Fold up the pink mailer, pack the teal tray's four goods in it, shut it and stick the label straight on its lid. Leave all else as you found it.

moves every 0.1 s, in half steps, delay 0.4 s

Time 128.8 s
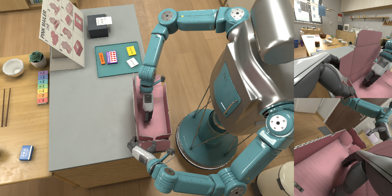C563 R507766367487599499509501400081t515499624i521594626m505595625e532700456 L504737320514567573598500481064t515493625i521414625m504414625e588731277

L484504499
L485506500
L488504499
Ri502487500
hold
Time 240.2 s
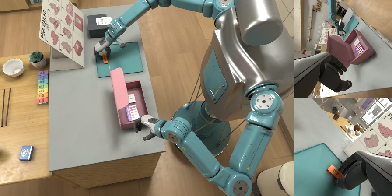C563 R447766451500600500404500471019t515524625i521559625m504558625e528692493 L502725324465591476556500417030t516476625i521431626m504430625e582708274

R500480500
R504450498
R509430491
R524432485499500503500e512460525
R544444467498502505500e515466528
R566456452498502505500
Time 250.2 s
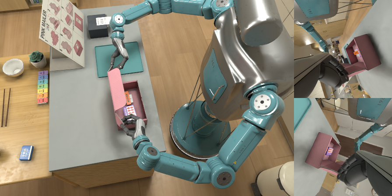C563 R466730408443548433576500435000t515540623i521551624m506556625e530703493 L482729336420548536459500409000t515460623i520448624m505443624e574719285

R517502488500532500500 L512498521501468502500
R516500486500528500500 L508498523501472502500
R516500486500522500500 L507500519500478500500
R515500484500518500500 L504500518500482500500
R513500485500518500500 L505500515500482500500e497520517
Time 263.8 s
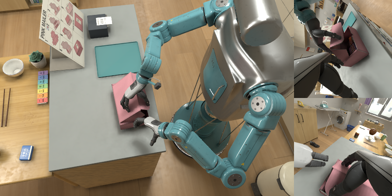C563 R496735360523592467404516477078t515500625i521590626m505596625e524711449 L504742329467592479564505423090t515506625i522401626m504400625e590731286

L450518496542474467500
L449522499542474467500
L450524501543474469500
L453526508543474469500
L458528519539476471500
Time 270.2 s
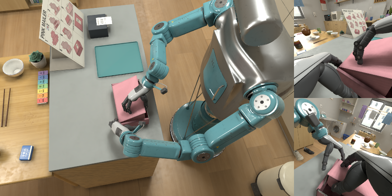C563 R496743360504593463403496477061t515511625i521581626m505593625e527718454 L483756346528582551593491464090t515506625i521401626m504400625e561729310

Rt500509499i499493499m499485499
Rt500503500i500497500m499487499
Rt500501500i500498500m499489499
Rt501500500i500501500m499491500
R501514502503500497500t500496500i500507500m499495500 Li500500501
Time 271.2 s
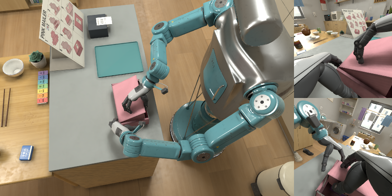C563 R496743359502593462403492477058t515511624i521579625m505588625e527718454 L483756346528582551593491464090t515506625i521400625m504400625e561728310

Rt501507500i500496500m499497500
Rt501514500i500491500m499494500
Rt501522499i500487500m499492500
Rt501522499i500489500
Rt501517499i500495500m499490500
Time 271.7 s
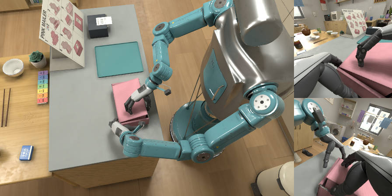C563 R498746360499592461403489477070t515504624i521586625m505592625e529721456 L483756346528582551593491464090t515506625i521401626m504400625e561728310

Rt501510500i499500500m499491500
Rt501506500i500502500m499493500
Rt501505500i500503500
R503508503502502490500t501503500i500505500
R508508503503500483500t501499500i500508501m499495501
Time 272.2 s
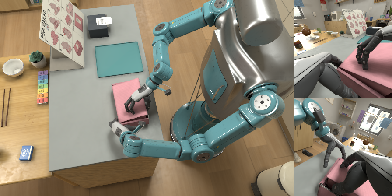C563 R499746360499592461403489477059t514511625i521575625m505594625e529721456 L483756346528582551593491464090t515506625i521401626m504400625e561728310

R511510504506500480500t501495500i500511501m499494501
R510514502505500478500i500509500
R505512502505500478500t500496500m499494500
R503512501505500478500m499494500
R502510499504500485500
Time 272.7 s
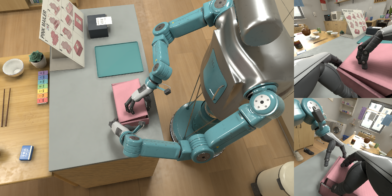C563 R500747360504593463403495477066t515508625i521582626m505595625e529721456 L483756346528582551593491464090t515506625i521401626m504400625e561728310

Rm499496500
Rm499496500
hold
hold
R493480527505502502500t500503500i500495500m499494501e489482520 L492486464t500495500i500504500m500505500
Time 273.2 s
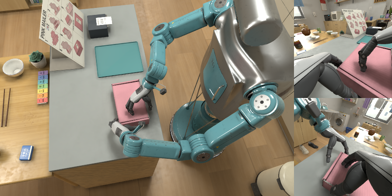C563 R501748361517592466403510477071t515504625i521590625m505590625e528720454 L483756346528582551593491464090t515506625i521401626m504400625e561728310

R485454558508504507500t500509500i500489500m500489501e483468539 L487472429500502500500t500490500i500510500m500510500
R473448581513506518500t500510500i500488500m500488500 L496454418t500489500i500511500m500512500
R469464596518506525500t500510500i500488500m500488500 L511442427t500490500i500510500m500512500
R466474608521506526500t500510500i500489500m500495500 L522432433t500490500i500510500m500512500
R464480613521508526500t500509500i500495500m500495500 L525434440t500490500i500510500m500512500
R462484614521508528500t500501500i500499500m500499500e510474584 L516456464t500490500i500511500m500512500
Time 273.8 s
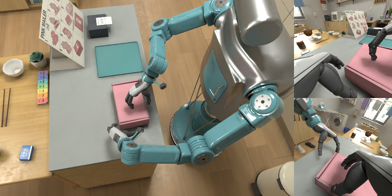C563 R498742369512594469402506479058t515509625i521582625m504581626e526717458 L481752336528582551592491463076t515499625i521408626m504407625e560725307

R464488613521508528500t500508498i500493499m500494499e517472585 Lt500491500i500512500m500511500
R465490615519508527500t500502500i500498500m500498500e527476587 Lt500491500i500506500m500505500
R466490617516506526500t500508498i500495499m500497499e537480591 Lt500495500i500503500
R469494620508506523500t501519495i499489497m500494498e551480598 Lt500492498i500508498m500504499
R470496622502506519500t500502500i500499500m500499500e565476600 Lt500499500i500503500m500502500
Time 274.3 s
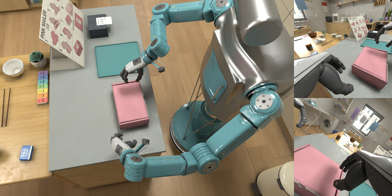C563 R488736399486598487402484485037t515520625i521572625m504572625e527710478 L486737322528582550592491463044t515484625i521424626m504426625e561719298

R470498622499506518500t500495502i500505501m500502501e575470596 Lt500494499i500505499m500502499
R472500621499506518500e577464586 Lt501484496i500509497m500505498
R472500621498506519500 Lt500498500i500501500m500501500
R472500621498506519500 Lt500504501i500496501m500499501
R473500623500506520500 Li500493502
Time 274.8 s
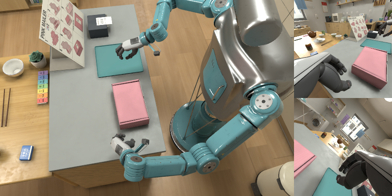C563 R478734431465594497407465489017t516532622i521563624m504566624e538704503 L486737322528582550592491463027t515475624i521433625m504432625e561719298

R471500623500506520500
R470500622498506519500
R472500621498506519500
R473500623499506518500
R473502623499506518500
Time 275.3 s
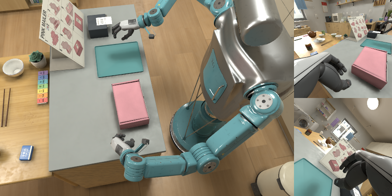C563 R470734464449586498414449494030t515525625i521569625m504569625e559694522 L486738322528582550592491463026t515474624i521433625m504432625e561719298

R470502622498506519500
R473502614499506518500
R484500571
R496500524500500504500
hold
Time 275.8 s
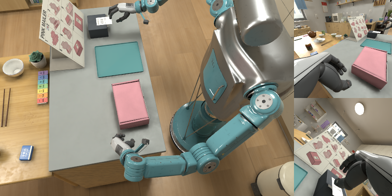C563 R462733497436577500423436499030t515525625i521569625m504569625e571685528 L486738322528582550592491463027t515474624i521432625m504432625e561719298

R499500498
R500504500500502504500
R513530505501504517500
R527560505502504532500
R533574505499502542500 L500500500
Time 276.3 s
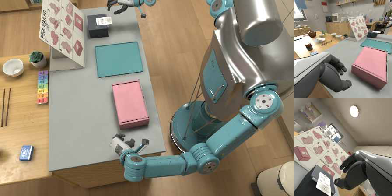C563 R459733509431572501428431500030t515525625i521569625m504569625e572685528 L486738322528582550592491463027t515474624i521432625m504432625e561719298

R529570502499500542500e475570479
R499548498500500529500e471562476
R464524492500500515500
R448516493502502508500
R449510495501502506500
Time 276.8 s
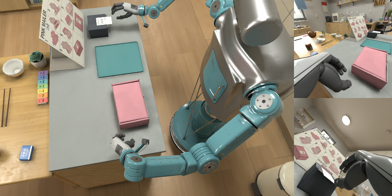C563 R464745511416554503446416502030t515525625i521569625m504569625e570692527 L486738322528582550592491463027t515474624i521432625m504432625e561719298

R468506497
hold
hold
hold
hold
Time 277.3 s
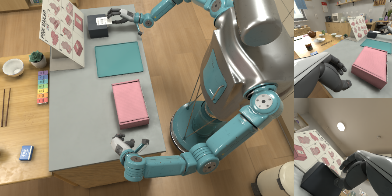C563 R454750509409542503458409501030t515525625i521569625m504569625e562706520 L486738322528582550592491463027t515474624i521432625m504432625e561719298

Rt500505500i500498500m500497500
Rt500507500i500496500m500495500
Ri500496500
Rt500506499i500496500m500495500
Rt500505500i500496500m500495500
Rt500505500i500496500m500495500
Ri500495500m500495500
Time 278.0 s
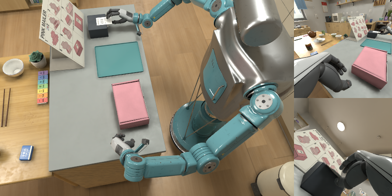C563 R454750509409542503458409501027t515527625i521569625m504568625e561707519 L486738322528582550592491463027t515474624i521432625m504432625e561719298

Rt499505500i500495500m500495500
Rt499505500i500495500m500495500
Rt500505500i500495500m500495500
Rt500505500i500495500m500495500
Ri500495500m500498500
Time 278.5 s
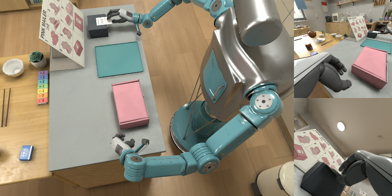C563 R454750509409542503458409501010t516536625i521562625m504560625e561707519 L486738322528582550592491463027t515474624i521432625m504432625e561719298

Rt500502499i500496500
Rt501509497i500496498m501496498
Rt502516493i499492496m501494497
Rt502522491i499489495m501492496
Rt502520491i499489495m500492496
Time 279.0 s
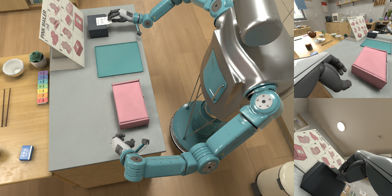C563 R454750509409542503458409501000t515540625i521554626m504554626e561707519 L486738322528582550592491463027t515474624i521432625m504432625e561719298

Rt502519492
R504500500
R524496504
R550492508m501492496
R567482507501500497500
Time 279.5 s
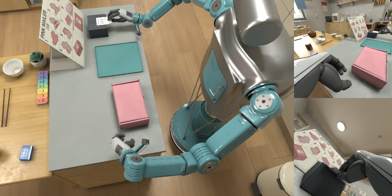C563 R454750509409542503458409501000t515543624i521553625m504554626e561707519 L486738322528582550592491463027t515474624i521432625m504432625e561719298

R561474499500500496500
R548468476498500492500
R537462450500498491500
R522460424500498491500
R510462403499500489500
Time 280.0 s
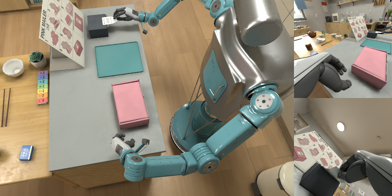C563 R464748510410543503457410501000t515544624i521553625m505554626e566702523 L486737322528582550592491463027t515474624i521432625m504432625e561719298

R505468390502498490500t502514495i499490496
R506472383506496493500t502516494i499489495
R509478379506496495500t502517493i499488495m500491496
R510484379509494496500e464544475
R513488380512492497500m500492496e459548468
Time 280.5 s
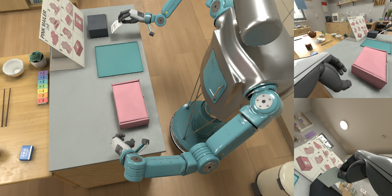C563 R471738492414551503449414502000t515544624i521553625m505554626e571692527 L486738322528582550592491463027t515474624i521432625m504432625e561719298

R515488379512494497500t501511496i499492497m500494497e453554460
R518492380510494498500
R518494380508494498500
R519496379
R521496378e448568411
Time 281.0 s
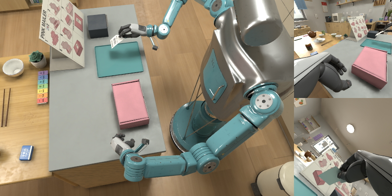C563 R474734463416555503445417493000t515544624i521553625m504553626e563702522 L486737322528582550592491463027t515474624i521432625m504432625e561719298

R522498380e451562402
R522500380e458556394
R522500380e467550385
R522500380t502512495i500491496e475542382
R522500380t502514494i500490495m501493496e480534379
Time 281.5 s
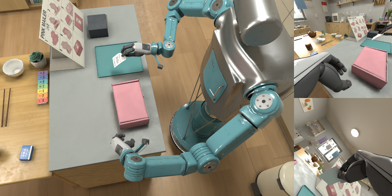C563 R480732427417556504444418487000t515543624i520553625m503553626e550720503 L486738322528582550592491463027t515474624i521432625m504432625e561719298

R524500379t502516493i500489495e486526379
R524500379t502517493i499488495m501493496e494516377
R522500389e501508387
R514500430
R506500475
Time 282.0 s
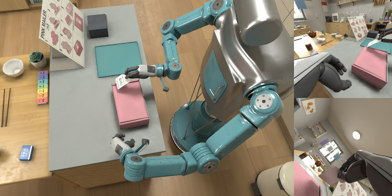C563 R485732398417556504444418487000t515543624i521553625m504553625e541733473 L486738322528582550592491463027t515474624i521432625m504432625e561719298

hold
Rt500510496i499492496m501495497
R498502501 L500500504499502503500
R498512501 L493500534489518514500
R499522503i500492497 L489500567477536526500
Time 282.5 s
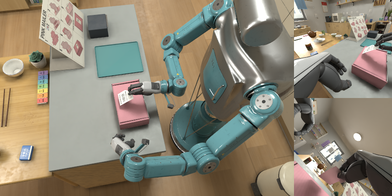C563 R489732376417556504444418487000t515544624i521553625m504553625e541735450 L486738322528582550592491463027t515474624i521432625m504432625e561719298

R497526503 L488498585468544532500
R499526503 L488498585469544534500
R510528502498500501500 L488500585469544534500
R520532504499500503500 L491504586470544531500
R520534506500500504500 L494510588474546530500
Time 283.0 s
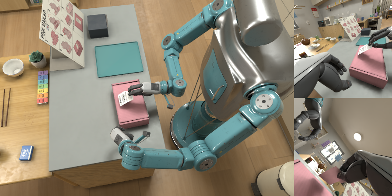C563 R489735376417556504444418487000t516543624i521553625m505553625e542736451 L484738331525590536585497448027t515474624i521432625m504432625e559719301

R518534505500500504500e510508507 L499516593479548525500
R510520502499500503500 L502526600487550515500
L506534599493550503500
L507536563497532499500
L506534523
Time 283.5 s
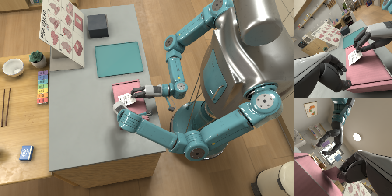C563 R492744377416554503446417487000t516543624i521553625m505553625e545739452 L481740353505600503556500417027t515474624i521432625m504432625e553719310

L503534503
L502530499
L502520499
hold
Li501497501m500498501
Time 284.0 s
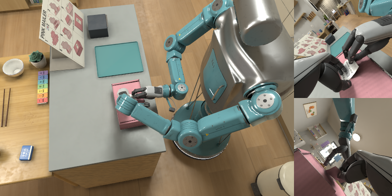C563 R493745377415553503447416488000t516543624i521553625m505553625e546739453 L482748369501600498531497405027t515474624i521432625m504432625e549718321

Lm500497501
Rt499508497i499493497m500497499
Rt500503499i500498499m500499499 L503516497497500497500i501496501m500496502
Rt500499500i500501500m500501500
Ri500501500m500501500 Li501496501
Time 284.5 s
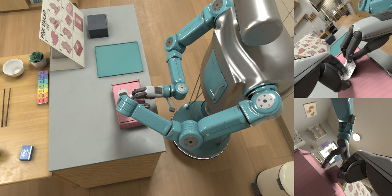C563 R493745377415553503447416488000t516543624i521554625m505552624e546739453 L482750370500600499531499405025t515474624i521434625m504434624e550719321

Rt500498500i500502500m500502500 Lm499496502
Rt500497500i500503500m500502500 Li501495501
Rt500492500i500506500m500506500 Li501495502m499495502
Rt499490500m500506500
Rt499490500i500503500m500505500
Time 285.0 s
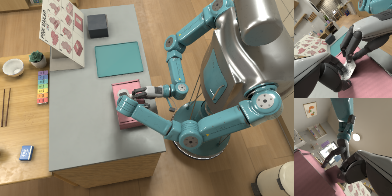C563 R493745377415553503447416488000t516542624i521555625m504553625e546739453 L482750369500600499531499405026t515474624i521433625m504433625e550719321

Rt499492500 Li501495501
Li501494501
R505502502 Lm500496502
R511500504t498499500
R515500504t498501500
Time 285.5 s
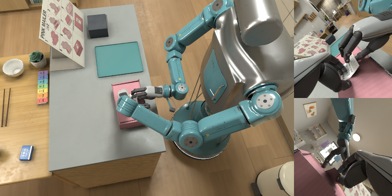C563 R493745377415553503447416487014t516531624i521561625m504560625e546739453 L482749369500600499531499405027t515474624i521433626m504432625e550719321

R517498503t497503500 Lm500495502
R519498502
R520498504t497504500
R521498503t497504500 Lm500496502
R522494510499498498500t497504499
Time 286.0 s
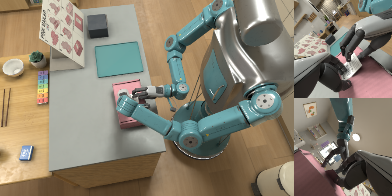C563 R495745378415553503447416488018t516528624i521561625m504561625e546740453 L482749370500600499531499405028t515475624i522431626m504432625e550719321

R522482547499496483500t498503499 Li499498500
R510472590498492468500t501501499e491486596
R495464614496486458500t502499500e486464632 Li499499500m500497502
R478462620492482453500e486442647 Li499500500m500497502
R466460617495484450500e488422642
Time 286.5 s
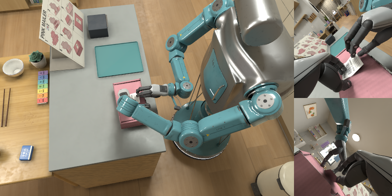C563 R500744380416554502446417487013t513533624i521561625m504561625e548741455 L482749370500600499531499405029t515475624i522429626m504431626e550719321

R457460612498488448500e490408623 Li499500500
R450460607505494445500e497414594 Li499500500m500497502
R450462602510498445500e495422566 Li499501500
R465474569507500462500e493444538
R486490526
